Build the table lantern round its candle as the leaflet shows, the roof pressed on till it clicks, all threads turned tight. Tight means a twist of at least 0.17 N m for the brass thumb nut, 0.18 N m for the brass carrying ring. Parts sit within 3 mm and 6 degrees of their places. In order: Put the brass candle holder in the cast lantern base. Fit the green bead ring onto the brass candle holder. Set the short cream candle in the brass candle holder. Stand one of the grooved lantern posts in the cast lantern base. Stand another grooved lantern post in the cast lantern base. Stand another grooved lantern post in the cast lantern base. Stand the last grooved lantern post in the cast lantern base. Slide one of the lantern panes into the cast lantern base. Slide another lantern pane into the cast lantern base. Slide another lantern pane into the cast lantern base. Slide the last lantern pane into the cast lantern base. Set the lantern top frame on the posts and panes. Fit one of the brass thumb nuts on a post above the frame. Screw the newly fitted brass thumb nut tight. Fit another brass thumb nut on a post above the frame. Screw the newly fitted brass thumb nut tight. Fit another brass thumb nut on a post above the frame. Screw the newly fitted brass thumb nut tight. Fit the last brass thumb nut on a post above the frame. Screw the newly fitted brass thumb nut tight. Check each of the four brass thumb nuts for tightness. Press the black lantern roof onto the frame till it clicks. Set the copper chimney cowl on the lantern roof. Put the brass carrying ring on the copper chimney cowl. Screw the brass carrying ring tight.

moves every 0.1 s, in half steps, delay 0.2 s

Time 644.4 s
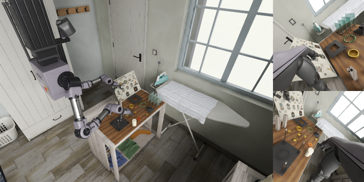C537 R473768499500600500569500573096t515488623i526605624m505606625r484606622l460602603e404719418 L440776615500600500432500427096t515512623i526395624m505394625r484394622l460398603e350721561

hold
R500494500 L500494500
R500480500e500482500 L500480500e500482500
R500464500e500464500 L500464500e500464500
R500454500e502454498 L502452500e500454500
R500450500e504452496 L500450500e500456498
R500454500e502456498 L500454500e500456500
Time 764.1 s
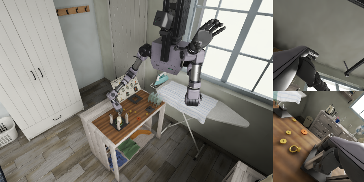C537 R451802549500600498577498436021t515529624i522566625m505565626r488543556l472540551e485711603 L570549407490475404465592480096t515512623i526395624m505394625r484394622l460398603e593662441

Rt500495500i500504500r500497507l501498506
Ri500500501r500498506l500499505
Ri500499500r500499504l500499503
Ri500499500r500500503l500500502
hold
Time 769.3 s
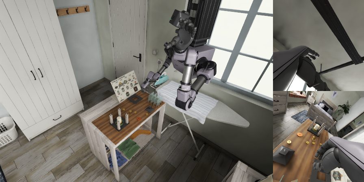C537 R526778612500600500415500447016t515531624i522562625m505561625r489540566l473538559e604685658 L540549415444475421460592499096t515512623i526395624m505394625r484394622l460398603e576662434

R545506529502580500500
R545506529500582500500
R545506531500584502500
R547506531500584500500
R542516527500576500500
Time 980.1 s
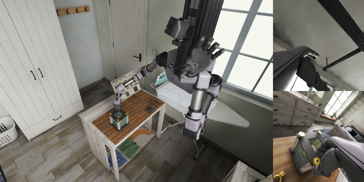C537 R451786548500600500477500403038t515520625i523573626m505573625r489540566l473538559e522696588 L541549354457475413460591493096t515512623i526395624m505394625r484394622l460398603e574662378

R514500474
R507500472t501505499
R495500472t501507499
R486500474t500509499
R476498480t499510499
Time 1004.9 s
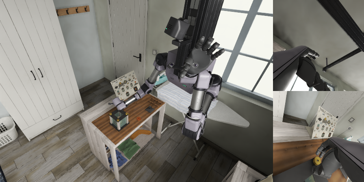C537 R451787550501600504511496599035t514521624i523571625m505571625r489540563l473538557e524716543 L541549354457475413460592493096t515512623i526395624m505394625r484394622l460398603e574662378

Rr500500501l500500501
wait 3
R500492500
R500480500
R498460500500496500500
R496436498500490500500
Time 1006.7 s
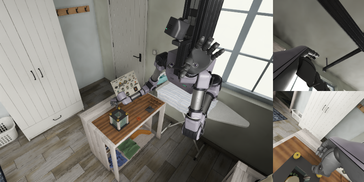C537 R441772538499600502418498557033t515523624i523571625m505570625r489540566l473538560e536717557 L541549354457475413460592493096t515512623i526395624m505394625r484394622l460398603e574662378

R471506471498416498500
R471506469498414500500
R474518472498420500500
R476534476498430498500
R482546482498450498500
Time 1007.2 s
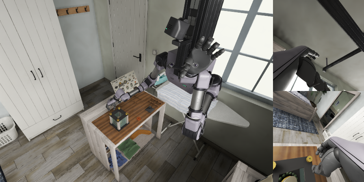C537 R434774530500600501401500483033t515523624i523571625m505570625r489540566l473538560e533713566 L541549354457475413460592493096t515512623i526395624m505394625r484394622l460398603e573662378

R492548490
R500544498498494500500
R502534500
R498520502
R498508500
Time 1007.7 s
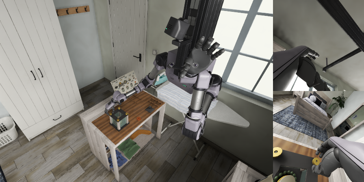C537 R431785527501600500411501455033t515523624i523571625m505570625r489540566l473538560e526712563 L541549354457475413460591493096t515512623i526395624m505394625r484394622l460398603e573662378

R500502500
hold
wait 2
R500500500498500506500t500503500i500496500m500497500
R500498500496500510500t500505500i500495500m500495500
Ri500495500
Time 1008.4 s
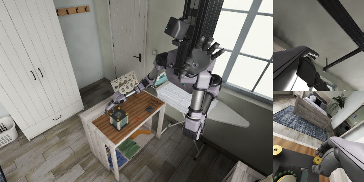C537 R431787527500600500411500455033t515523624i523571625m505570625r489540566l473538560e525712561 L541549354457475413460592493096t515512623i526395624m505394625r484394622l460398603e574662378

R500500500498502502500t500504500i500495500m500495500
R500500500t500504500i500495500m500495500
Rt500499500i500495500m500495500
Ri499495500m500495500
Ri499494500m500500499
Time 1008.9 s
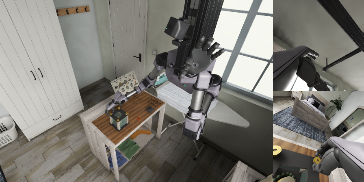C537 R431787527496600498410496456021t515528624i522564625m505563625r489540566l473538560e527713562 L541549354457475413460592493096t515512623i526395624m505394625r484394622l460398603e574662378

Rt501516496i499493498m500494497r500500499l500500499
R502500500500504500500t503531489i499487494m500487493r500500497l500500497
R502500500500516500500t503532487i499485493m500486493
R498500500500530500500t503527490i499486494m500487494r500500497
R498500500500538500500t503527490m500486494r500500497l500500498
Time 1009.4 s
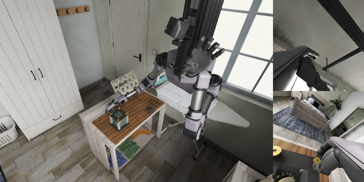C537 R431787527496600498410495457016t515529624i522560626m505561625r489540565l473538558e527713562 L541549354457475413460591493096t515512623i526395624m505394625r484394622l460398603e574662378

R498500502502538500500t505529489i499485494m500484493l500500498
R498500502502538500500t506533486i499484494m500482492r500500497l500500498
R498500502500538502500t508536483i499482492m500480490r500501497l500500498
R498500502500538502500t508538482l500501498
R498500502500540500500t509538482r500501497l500501498
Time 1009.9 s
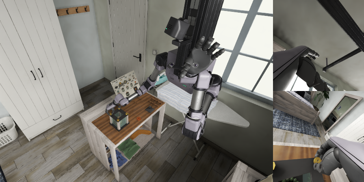C537 R431787527496600499401496486015t512530624i521559625m505562625r489540560l473538555e530715556 L541549354457475413460591493096t515512623i526395624m505394625r484394622l460398603e574662378

R498500502500540500500t510538482m500479489r500501498l500501498
R498500504500538500500
R500500504502540500500
R500500504502540500500t512538482r500501499l500501499
R500500504500540500500
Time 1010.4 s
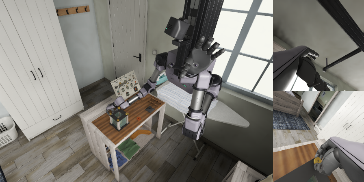C537 R430787527496600500402496521015t510530624i521558624m505561625r488542557l473539552e530717549 L541549354457475413460591493096t515512623i526395624m505394625r484394622l460398603e574662378

R500500504500536500500t514538481
R500500504502524500500
hold
hold
R500498504498500494500t512530489i499487495m500484492
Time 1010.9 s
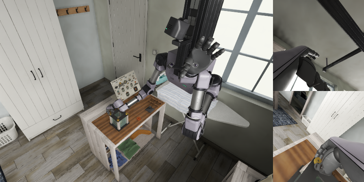C537 R430787527496600502413495550014t510530624i521558624m505561625r488543556l472540551e528717542 L541549354457475413460591493096t515512623i526395624m505394625r484394622l460398603e573662378

R500500504496498492500t504511498i500496499m500494498
R500500504496498494500t500499500i500501500m500500501
Rm500501500
R502500504i500501500
R502500502500498498500t501501499i500501499m500501499
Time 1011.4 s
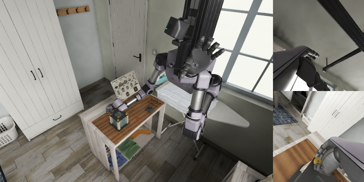C537 R430787527499600500413499549017t510528624i521558625m505562626r488543556l472540551e526717542 L541549354457475413460591493096t515512623i526395624m505394625r484394622l460398603e573662378

Rt500499499i500502499m500503499
R500502502500496500500t502495500i501507500m500506500r500499503l500499502
Rt504494500i501510500m500507500r500499505l500498505
R500500500500494500500t504497501i501508501m500504501r500499505l501498506
R500498498500472500500i500503500r500499506l500499505
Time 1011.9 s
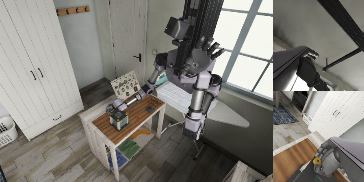C537 R430787527500600500412500548023t510526623i522563624m505566625r488543556l472540551e526717543 L541549354457475413460591493096t515512623i526395624m505394625r484394622l460398603e574662378

R500500498500448500500r500499505l500500504
R502500500500430500500t501501500i500499500r500499504
R502498500498424500500
R500498502498448500500r500499501
hold
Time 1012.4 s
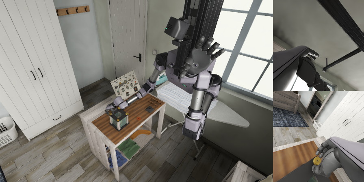C537 R430787527500600501401500517032t514523624i523570625m505570626r489541565l473538559e529716549 L541549354457475413460592493096t515512623i526395624m505394625r484394622l460398603e574662378

R500500496
hold
hold
hold
R502500500500500504500t500503500i500498500m500496499
R502500502500500508500t500504500i500496500m500494499
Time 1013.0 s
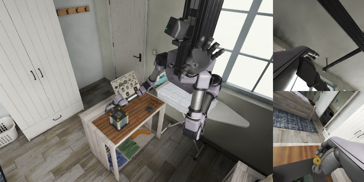C537 R430787527500600500400500494031t515523624i523570625m505570626r489540566l473538559e529715554 L541549354457475413460591493096t515512623i526395624m505394625r484394622l460398603e574662378

R504500502500500506500t500504500
R502500500t500504500i500496500m500496500
Rt500504500i500496500m500496500
Rt500499500i500496500m500496500
Ri500496500m500498500
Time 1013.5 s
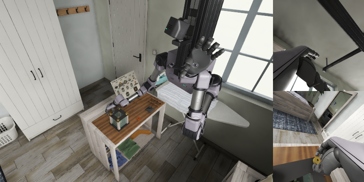C537 R431787527496600500400496494022t515527624i522565625m505563625r489540566l473538559e531716555 L541549354457475413460592493096t515512623i526395624m505394625r484394622l460398603e574662378

Ri500496500m500501500
R500500500500502500500i500496500
R500500500500504500500t501508499i500497499m500496499
R500500500500514500500t502523494i499491497m500489496r500501498l500500498
R500500500500524500500t503525492i499490496m500488495r500500497
R500500500500530500500t503526490i499488495m500488494l500500497
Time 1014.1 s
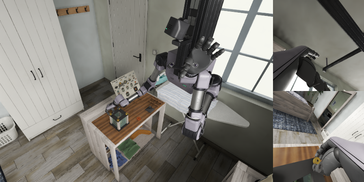C537 R430787527496600500400496496019t515527624i522561625m505561625r489540566l473538559e531716555 L541549354457475413460591493096t515512623i526395624m505394625r484394622l460398603e574662378

R498500502500532502500t503526490i499487495m500487494r500500497
R498500502500532502500t504528489i499487495m500485493r500500497l500500498
R500500502502532500500t506531487i499486494m500483492l500500498
R500500502502532500500t508535484i499485494m500482491r500500497l500500498
R500500504500532500500t509537482i499484493m500480489l500501498
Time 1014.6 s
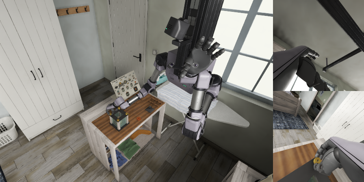C537 R430787527495600500403495524015t511530624i521559624m505561625r489540561l473538556e530717549 L541549354457475413460591493096t515512623i526395624m505394625r484394622l460398603e574662378

R500500504500532500500t511536483r500501497l500501498
R500500504502532498500l500501498
R500500504502520498500
R502500504500508500500t513536483m500479489r500501499l500501498
hold
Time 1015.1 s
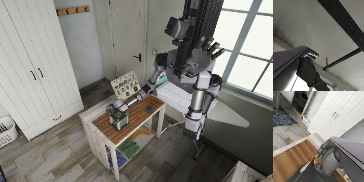C537 R430787527496600502413496549014t509531623i521558624m505562625r488541557l473539552e528717542 L541549354457475413460591493096t515512623i526395624m505394625r484394622l460398603e574662378

Rt515536483i499486494r500501499
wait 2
Rt507520493i499492497m500489495
Rt499500500i500499500m500499500
Ri500501500m500501500
R502500506t499500500
Rt500500499i500501500
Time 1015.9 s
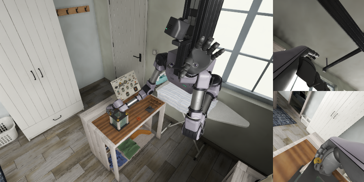C537 R430787527496600502413495550016t510530623i521558624m505563625r488542556l472540551e528717542 L541549354457475413460591493096t515512623i526395624m505394625r484394622l460398603e574662378

Ri500501500m500500499
Rt501496500i500505500m500504500r500500501
Rt504493500i501510500m500508500r500499505l500499504
Rt505493501i501512500m500507500r500498506
Rt504497501i501507501r500498507l500499505
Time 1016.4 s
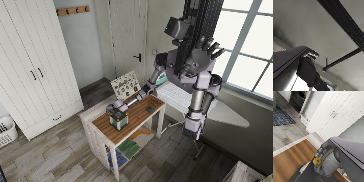C537 R430787527496600502414495551021t509527623i522562625m505564625r488542556l472540551e528717542 L541549354457475413460591493096t515512623i526395624m505394625r484394622l460398603e573662378

Rt503500501i500502501m500501500r500499505l500499504
Rt501502500r500500504l500499504
Rl500499503
Rt501501500i500499500
hold
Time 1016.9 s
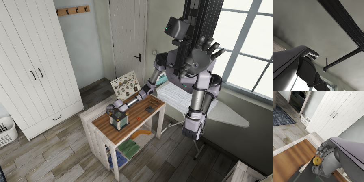C537 R430787527496600502414496550035t514522624i523572626m505571625r489540565l473538558e528717542 L541549354457475413460592493096t515512623i526395624m505394625r484394622l460398603e574662378

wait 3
R500494500
R500482500
R502466498
R504446496500498500500
R522442480500492498500
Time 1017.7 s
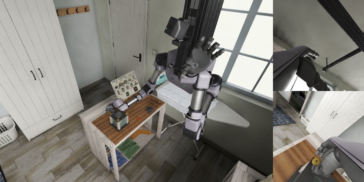C537 R430784527496600502414496550033t515523624i523571626m505571625r489540566l473538559e528717542 L541549354457475413460592493096t515512623i526395624m505394625r484394622l460398603e574662378

R547452455500482496500
R571478433498472494500
R583500421498466494500
R575522429498470496500
R555542447498478498500
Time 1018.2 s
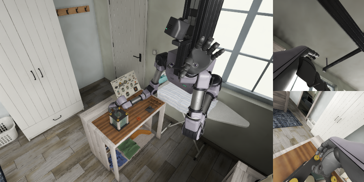C537 R442773517498600501407498536033t515523624i523571626m505571625r489540566l473538559e537719544 L541549354457475413460591493096t515512623i526395624m505394625r484394622l460398603e574662378

R533550469498488498500
R516546486500494498500
R504538496
R498528500
R500518500
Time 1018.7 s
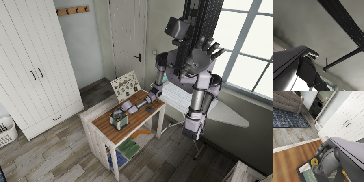C537 R452784507500600501403500523033t515523624i523571626m505571625r489540566l473538559e548721538 L541549354457475413460592493096t515512623i526395624m505394625r484394622l460398603e573662378

hold
hold
hold
R500500502500500504500t500503500i500495500m500497500
R500500500500500508500t500505500i499494500m500495500
R502500500500500508500i499494500m500495500
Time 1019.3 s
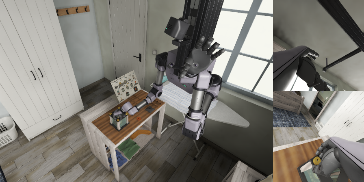C537 R452787507500600500403500523033t515523624i523571626m505571625r489540566l473538559e548721537 L541549354457475413460591493096t515512623i526395624m505394625r484394622l460398603e573662378

Rt500504500i499494500m500495500
Rt500504500i499494500m500495500
R498500500500502500500t500501500i499494500m500495500
Rt500499500i500498499m500495500
Rm500495500
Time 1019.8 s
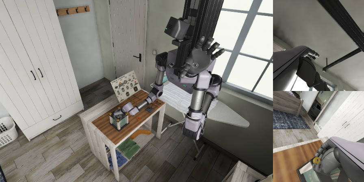C537 R452787507496600500403496523020t515528625i522562626m505563625r489540566l473538559e549721538 L541549354457475413460592493096t515512623i526395624m505394625r484394622l460398603e574662378

Rt500509498i499493498m500497499
R502500500500502500500t502524493i499486496m500492496r500500498l500500498
R502500500500516500500t503532488i499482494m500488493r500500497
R500500500500530500500t503530489l500500497
R500500500500538500500t504529489i499482493m500487493r500500497
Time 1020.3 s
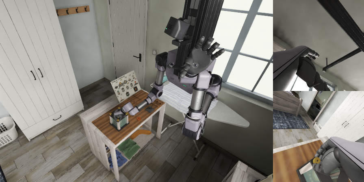C537 R452787507496600501403496525017t515529624i522560626m505560625r489540565l473538558e549721537 L541549354457475413460591493096t515512623i526395624m505394625r484394622l460398603e574662378

R500500502502538500500t506531488i498482493m500486493r500500497l500500498
R500500502502538500500t508535485i498480492m500484492l500500498
R500500502500538498500t510538482i498478491m500483491r500500497l500500498
R500500502500540498500t512540481m500482491l500501498
R500500502500540500500r500501497l500501498
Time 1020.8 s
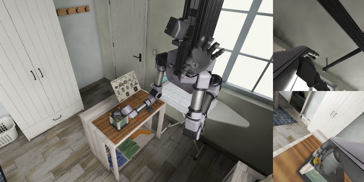C537 R452787506496600502417495556015t510529624i521559626m505560625r489540561l473538555e546721530 L541549354457475413460591493096t515512623i526395624m505394625r484394622l460398603e574662378

R500500502502538500500t514540481i498478490m500481490l500501498
R500500502502538500500
R500500502500540500500t515540480r500501498l500501498
R500500502500540498500
R500500502500538498500
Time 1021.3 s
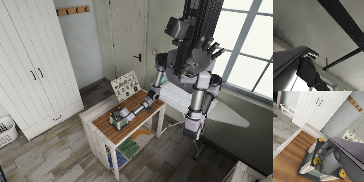C537 R452787507497600503441496581015t509530624i521558626m505560625r488541557l473539552e539719523 L541549354457475413460591493096t515512623i526395624m505394625r484394622l460398603e573662378

R502500504500536498500
R504500504502524500500t508538481i498481491r500501500l500501500
hold
hold
R506500504500502498500t506530488i499486494m500484492
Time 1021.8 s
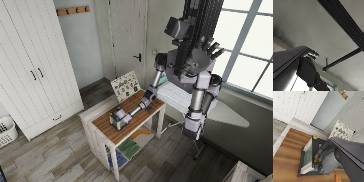C537 R451787507498600504466496594013t516531624i521556625m505561625r488543556l472540551e531716517 L541549354457475413460591493096t515512623i526395624m505394625r484394622l460398603e573662378

Rt502511497i500495498m500494498
Rt499500500i500501500m500501500
Rt500499500
Ri500501500
Rt500500499m500501500
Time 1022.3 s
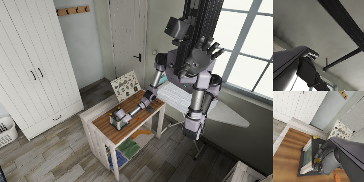C537 R451786507498600504466496594017t515528624i521558625m505563626r488543556l472540551e531716517 L541549354457475413460591493096t515512623i526395624m505394625r484394622l460398603e573662378

R502502500t500499499i500502499m500503499
Rt500496499i501508499m500506499r500498503l500499502
Rt499493500i501514499m500508500r500498506l501498505
Rt499495501i501513500r500497507l501497506
Rt499499501i501506501m500503501r500499506l500498506
Ri500500501r500500504
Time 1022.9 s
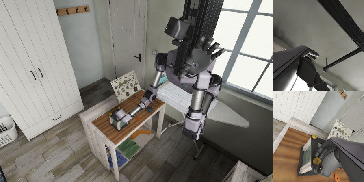C537 R452787507499600504467496594029t516524624i522566625m505568625r488541558l472539553e531716517 L541549354457475413460592493096t515512623i526395624m505394625r484394622l460398603e574662378

Rr500500503
Ri500498500l500500501
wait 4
R500498500
R500488500
R502476502
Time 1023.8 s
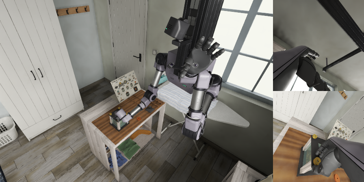C537 R452787507499600504466496594034t515523625i523571625m505571626r489540566l473537559e531716517 L541549354457475413460591493096t515512623i526395624m505394625r484394622l460398603e574662378

R502456502500496500500
R508442508500488500500
R522444524498468500500
R543456545498444498500
R557478559498428498500
